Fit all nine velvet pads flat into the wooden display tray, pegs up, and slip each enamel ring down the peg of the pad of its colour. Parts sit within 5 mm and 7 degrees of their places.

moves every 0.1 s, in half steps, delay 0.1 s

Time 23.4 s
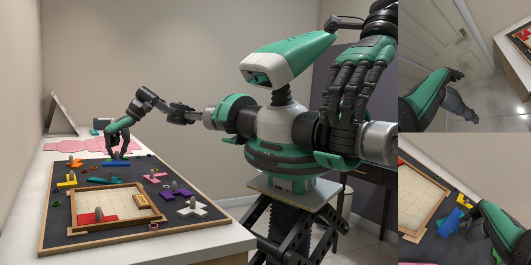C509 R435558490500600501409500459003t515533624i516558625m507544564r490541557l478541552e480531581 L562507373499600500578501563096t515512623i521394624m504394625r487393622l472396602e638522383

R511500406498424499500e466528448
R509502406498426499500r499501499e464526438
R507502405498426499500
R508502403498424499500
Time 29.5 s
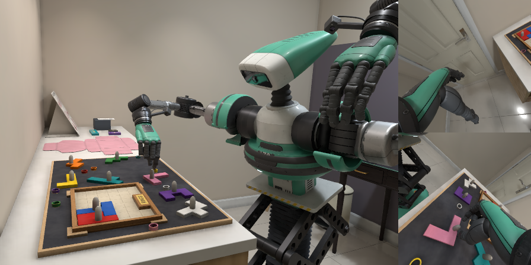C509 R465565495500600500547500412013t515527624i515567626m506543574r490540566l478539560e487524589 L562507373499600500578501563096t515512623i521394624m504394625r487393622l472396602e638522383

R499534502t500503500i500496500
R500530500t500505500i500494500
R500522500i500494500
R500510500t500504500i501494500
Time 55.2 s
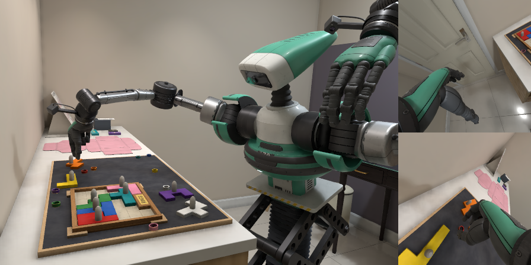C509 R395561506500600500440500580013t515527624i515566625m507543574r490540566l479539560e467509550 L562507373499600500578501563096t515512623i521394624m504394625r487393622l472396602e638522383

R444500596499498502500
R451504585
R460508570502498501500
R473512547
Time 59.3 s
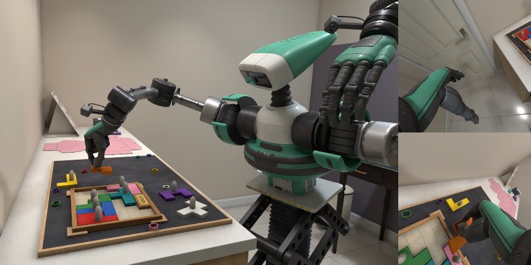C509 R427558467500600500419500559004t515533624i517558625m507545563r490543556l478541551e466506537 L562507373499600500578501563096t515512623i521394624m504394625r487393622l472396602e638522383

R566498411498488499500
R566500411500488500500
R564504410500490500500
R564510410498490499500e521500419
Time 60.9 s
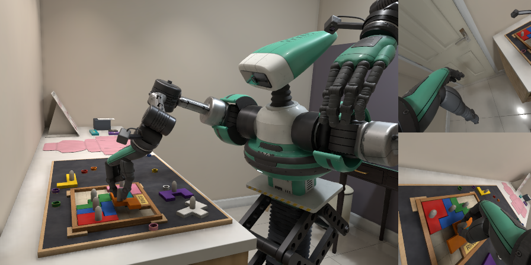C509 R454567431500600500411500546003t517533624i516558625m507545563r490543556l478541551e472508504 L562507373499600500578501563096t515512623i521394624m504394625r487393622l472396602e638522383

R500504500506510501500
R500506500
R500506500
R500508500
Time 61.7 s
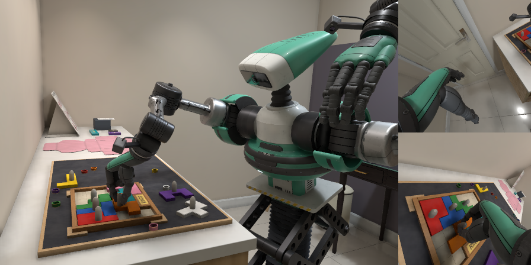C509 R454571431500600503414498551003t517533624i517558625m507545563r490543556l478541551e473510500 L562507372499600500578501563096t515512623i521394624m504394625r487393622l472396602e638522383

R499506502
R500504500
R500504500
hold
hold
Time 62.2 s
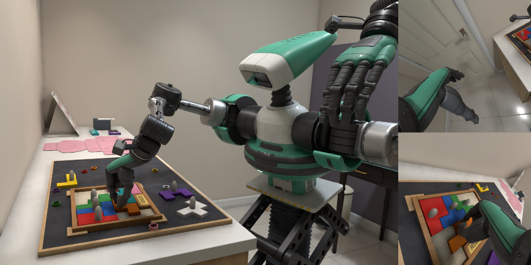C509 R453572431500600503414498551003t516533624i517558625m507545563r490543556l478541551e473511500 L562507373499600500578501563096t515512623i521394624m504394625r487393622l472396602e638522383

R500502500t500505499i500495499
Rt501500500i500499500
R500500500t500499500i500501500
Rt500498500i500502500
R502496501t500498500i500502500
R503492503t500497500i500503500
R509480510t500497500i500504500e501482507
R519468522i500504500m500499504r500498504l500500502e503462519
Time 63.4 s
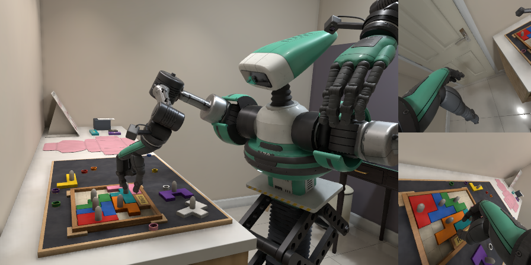C509 R461563439499600502414498551012t516528624i516566626m507544568r490542560l478540554e474499508 L562507372499600500578501563096t515512623i521394624m504394625r487393622l472396602e638521383

R577496587m500500502r500500502l500500502e504460561
R576500584499502497500r500500502l500500502e510460555
R570504575m499500502e513464545
R559508564m499500502r500499502e507478534
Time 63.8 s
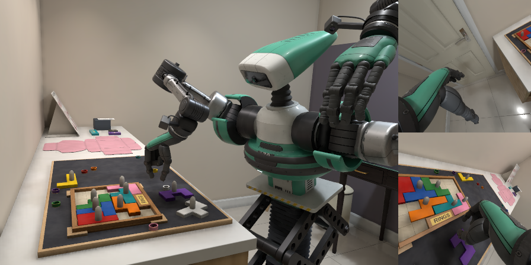C509 R476562456499600500415499552012t515528624i515566626m507544570r490541564l479539558e475490520 L562507373499600500578501563096t515512623i521394624m504394625r487393622l472396602e638522383

R541512545500500500500m500500502
R522514525m500500502
R509512510m500500502
Rm500500502
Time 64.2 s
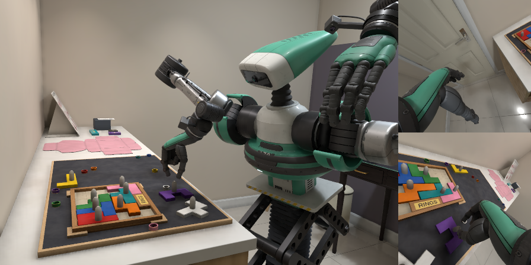C509 R485564466499600499415499552012t515528624i515566626m506543572r490540566l479539559e476487525 L562507373499600500578501563096t515512623i521394624m504394625r487393622l472396602e638521383

hold
hold
R502508501
R502518501
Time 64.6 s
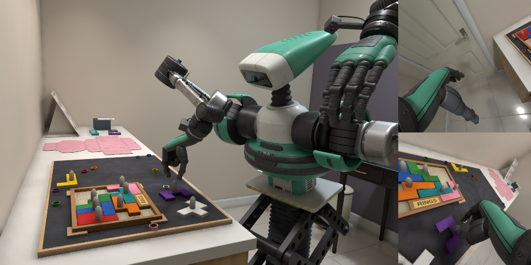C509 R485565466499600500415499552012t515528624i515566626m506543574r490540566l479539559e476487525 L562507373499600500578501563096t515512623i521394624m504394625r487393622l472396602e638521383

R500530500
R500536500t500502500i500496500
R500532500t500505500i500494500
R500520500i500494500
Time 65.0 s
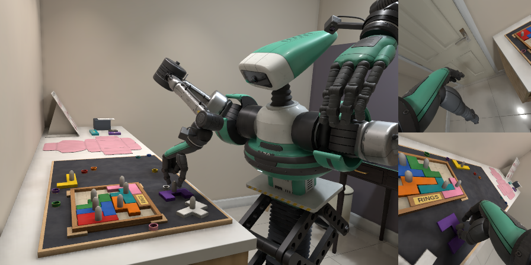C509 R485571466499600500415499552010t515529624i515565626m506543574r490540566l479539559e475489523 L562507373499600500578501563096t515512623i521394624m504394625r487393622l472396602e638521383

R500510500t500504500i501493500
Rt500504500i501493500
Rt500501500i501497499
Rt500505498i501494497m500500499r500500499
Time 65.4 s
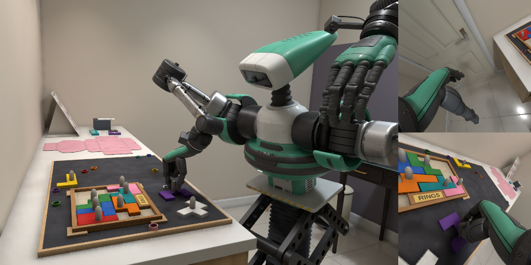C509 R485573466499600500415499552004t515532625i516559627m506543574r490540566l479539559e474491522 L562507373499600500578501563096t515512623i521394624m504394625r487393622l472396602e638521383

Rt501509497i502490496m500500497r500500497l500500497
Rt501512496i501488496l501500497
R500496500t501511497m500500497r500500497
R500482496500492500500m500500497r500500497l501501498
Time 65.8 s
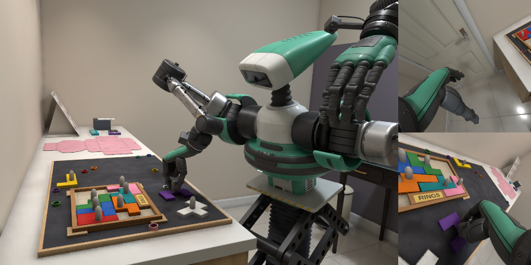C509 R485573466499600500415499552003t515533624i516558625m506543571r490540563l479539557e474491522 L562507373499600500578501563096t515512623i521394624m504394625r487393622l472396602e638521383

R499462488500480500500i502489496m500500497l500500498
R495438478500460500500m500500497r500500497l500500498e511476534
R492426468500442500500m500500497r500500497l500500498e511476544
R492440464500430500500e503488547
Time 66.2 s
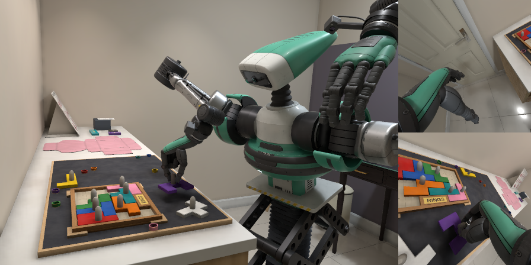C509 R485564463499600500406499534003t515533624i516558625m507544568r490540560l479540554e475488525 L562507372499600500578501563096t515512623i521394624m504394625r487393622l472396602e638522383

R491466461500424500500m500500497r500501497l500501498e495504546
R489488460498422499500e488516547
R487498461498420499500t501512497m500500497l500501498e484528550
R488498462500420500500m500501498r499501499l500501499e482532549
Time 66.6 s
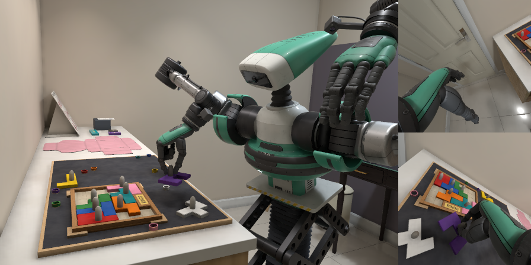C509 R483558454500600500402500481003t515533624i516558625m507544565r491541557l479541552e475488535 L562507373499600500578501563096t515512623i521394624m504394625r487393622l472396602e638522383

R488502464500420500500e484536545
R486500463498420499500e485536548
R483502464498420499500m500501499r500502499
R481502465498420499500
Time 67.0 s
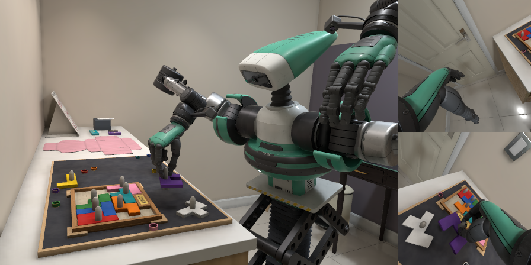C509 R480557447500600500428500430003t515533624i516558625m507545563r490542556l478542551e472494544 L562507373499600500578501563096t515512623i521394624m504394625r487393622l472396602e638522383

R479502464498420499500
R480500462498422499500
R480502461499422497500e485530485
R479502460499420497500e483532468
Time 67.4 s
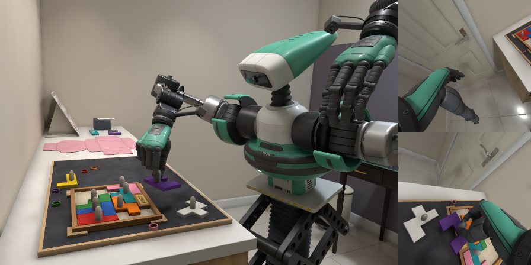C509 R476557439500600500477500403004t515533624i516558625m507546563r490543556l478542551e469503547 L562507373499600500578501563096t515512623i521394624m504394625r487393622l472396602e638522383

R478502457498420499500
R476502456498420499500
R477500454498420499500
R478500455498420499500
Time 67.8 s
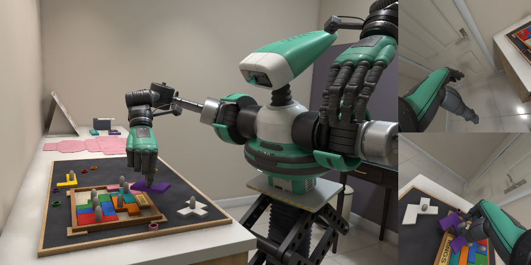C509 R471557430501600501533500406004t515533624i516558625m507546563r490543556l478542551e465510537 L562507373499600500578501563096t515512623i521394624m504394625r487393622l472396602e638521383

R480502456500424500500e505526395
R484504462500436500500e514516401
R489508471500452500500
R492522483497472501500
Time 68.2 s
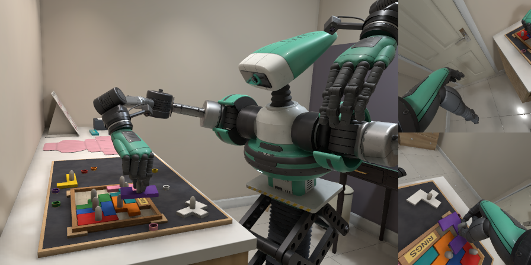C509 R468558421502600501575500433004t515533624i516558625m507546563r490543556l478542551e465516517 L562507372499600500578501563096t515512623i521394624m504394625r487393622l472396602e638522383

R496540494499488502500
R497544501
R497534501
R500518500
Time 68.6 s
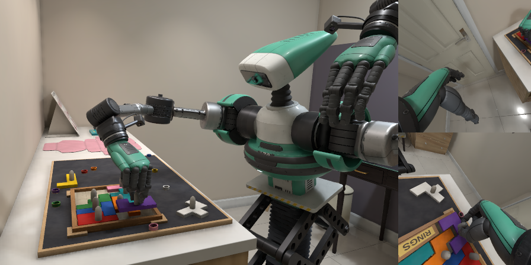C509 R467566420501600501580500440004t515533624i516558625m507546563r490543556l478542551e467521511 L562507373499600500578501563096t515512623i521394624m504394625r487393622l472396602e638522383

hold
hold
hold
R499502502500498500500t502511496
R500504500501496503500
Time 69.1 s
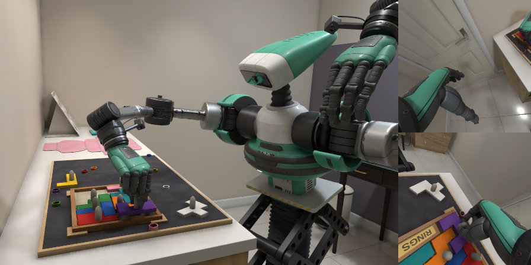C509 R467567420501600501580500440004t515533624i516558625m507546563r490543556l478542551e466522511 L562507373499600500578501563096t515512623i521394624m504394625r487393622l472396602e638522383

R500508500
R500510500
R500514500
R500514500
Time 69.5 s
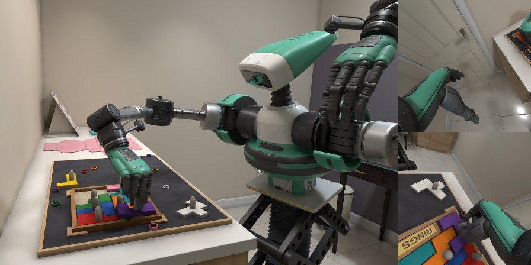C509 R467569420500600501581501442004t516533624i516558625m507546563r490543556l478542551e467522511 L562507372499600500578501563096t515512623i521394624m504394625r487393622l472396602e638522383

R500512500
R499508502
R499506502
R500504500
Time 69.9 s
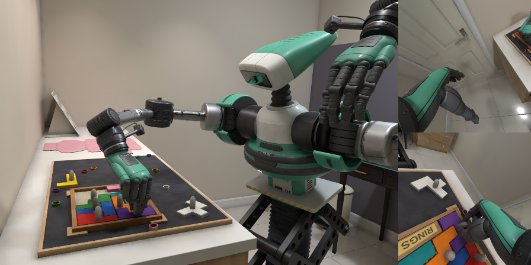C509 R467571420500600501581501442004t516533624i516558625m507546563r490543556l478542551e466524511 L562507373499600500578501563096t515512623i521394624m504394625r487393622l472396602e638522383

R502504501
Re500494500
R500502500t501511497i501491497
hold
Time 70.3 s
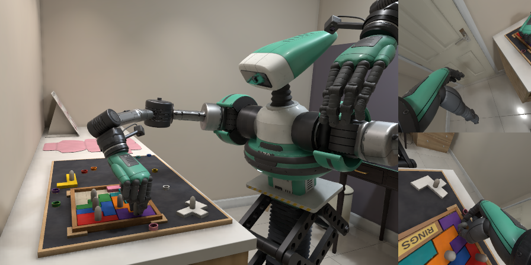C509 R467572420500600501581501441004t516533624i516558625m507546563r490543556l478542551e466523511 L562507373499600500578501563096t515512623i521394624m504394625r487393622l472396602e638522383

Rt501508498i501493498
Rt500503499i500498499
R500500500t500499500i500501500
Rt500499500i500501500
R500498500t500498500i500502500
R500496500t500498500i500502500
R500492500t500496500i499504500
R502482501t500497500i499505500m500500502r500499501l500499501
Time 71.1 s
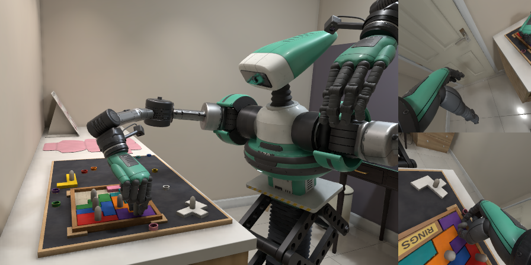C509 R467572420500600501581501442008t516530624i516560625m507546563r490543556l478542551e467523511 L562507373499600500578501563096t515512623i521394624m504394625r487393622l472396602e638522383

R502470501t500499500m500498506r500499502l500499504
R502456501i500503500m500499504r500498506l500499503
R507452503m500499507r500499504l501499506
R524464511t499500500r500498507l501499504
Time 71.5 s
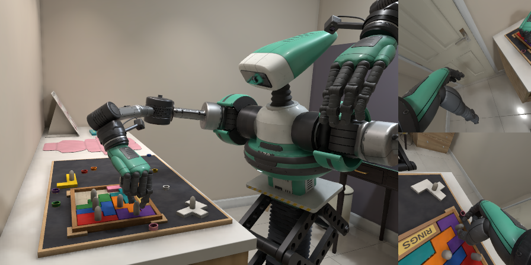C509 R467566420500600501581501442012t516528624i515565625m507544567r490542558l478540554e467521511 L562507373499600500578501563096t515512623i521394624m504394625r487393622l472396602e638522383

R543482521500498500500m499501504r500499505l500500503e492486532
R565496531498496499500m499500502r500499504l500500502e489488543
R583498539498494499500m500500502r500500502e490490548
R594500544499494497500m500499503e491492549
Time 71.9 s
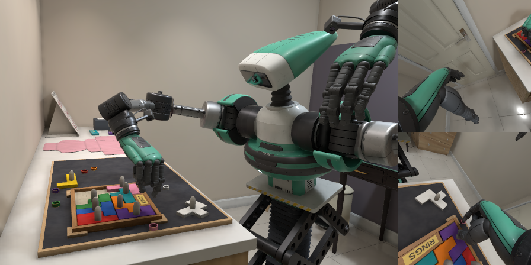C509 R475561424499600501582501443012t515528624i515566625m506544571r490540565l478540558e465518517 L562507372499600500578500563096t515512623i521394624m504394625r487393622l472396602e638522383

R596500545501492498500m500500502
R585504540500494500500l501499501
R569510533498496499500
R545514522
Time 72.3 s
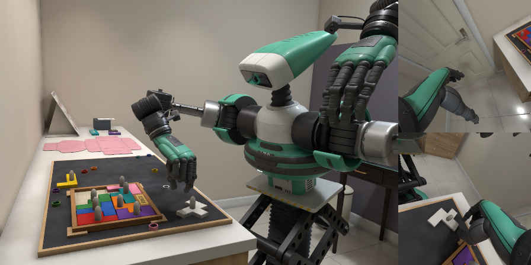C509 R494562433499600500585501447012t515528624i515566625m506544574r490540566l478539559e464516525 L562507373499600500578501563096t515512623i521394624m504394625r487393622l472396602e638522383

R526514511501498498500
R509508504
R504504502
hold
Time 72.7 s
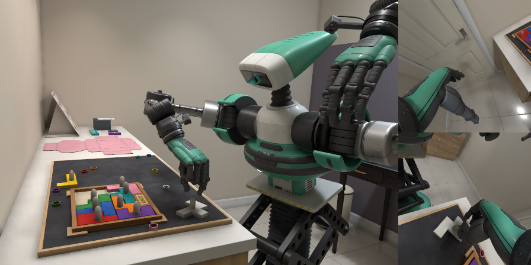C509 R500564436500600500585500448012t515528624i515566625m506544574r490540566l479539560e464518528 L562507373499600500578501563096t515512623i521394624m504394625r487393622l472396602e638522383

hold
R500508500e501496498
R500518500
R500530500
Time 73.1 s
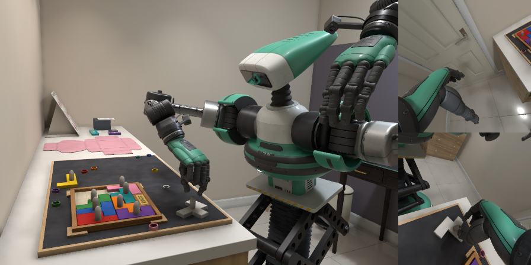C509 R501565436500600500585500448012t515528624i515566625m506544574r490540566l479539560e464517528 L562507373499600500578501563096t515512623i521394624m504394625r487393622l472396602e638522383

R500536500t500502500i500497500
R500530500t500504500i500495500
R500522500
Rt500503500i500495500
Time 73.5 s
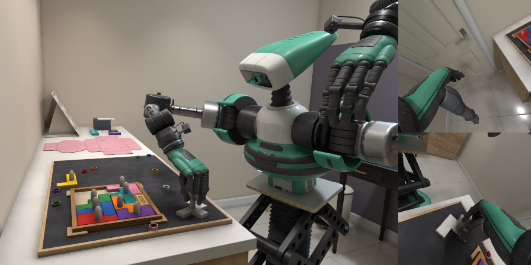C509 R501572436500600500585500448010t515529624i515564626m506544574r490540566l479539560e463520528 L562507373499600500578501563096t515512623i521394624m504394625r487393622l472396602e638522383

Rt500503500i500495500
R500500500t500503500i501495500
Rt500499500i500498499
Rt501504499i501495498m500500499r500500499l500500499
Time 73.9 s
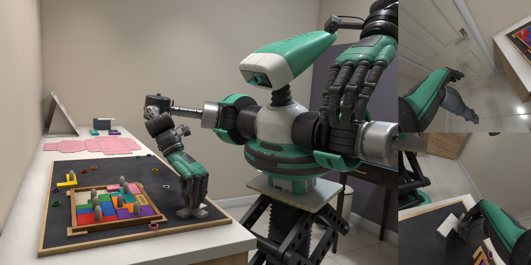C509 R500573436500600500585500448005t515532624i516560626m506544574r490540566l479539560e463521527 L562507373499600500578501563096t515512623i521394624m504394625r487393622l472396602e638522383

Rt501509498i501491497m500500497r500500497l500500498
R499496502t501512497i502490497l501500497
R497482503500508500500m500500497r500500497
R489464506500520500500t501512496i502489496m500500497r500500497l501501497
